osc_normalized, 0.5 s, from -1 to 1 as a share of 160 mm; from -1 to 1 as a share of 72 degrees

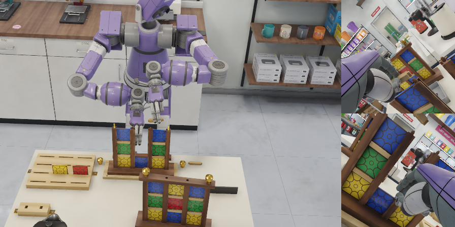R 481 -19 124, 47 0 -88, 88 2 47, 13, tips 19 63 113, 21 91 126, 4 91 125, -10 38 59. L 517 59 282, 40 18 -90, -91 -4 -41, 12, tips 20 -64 112, 21 -85 125, 4 -97 125, -10 -38 59. Base. Camera 2001 85 1367, -81 2 -58, -1 100 5

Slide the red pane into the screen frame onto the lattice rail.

[-0.060, -0.659, 0.202, 0.006, -0.021, -0.011, 0.73, 0.000, 0.000, 0.000, 0.000, 0.000, 0.000, 0.000, 0.000, 0.000, 0.000, 0.000, 0.000, 0.067, -0.331, -0.062, 0.000, 0.000, 0.000, 1.00, 0.000, 0.000, 0.000, 0.000, 0.000, 0.000, 0.000, 0.000, 0.000, 0.000, 0.000, 0.000, 0.000, 0.000, 0.000]
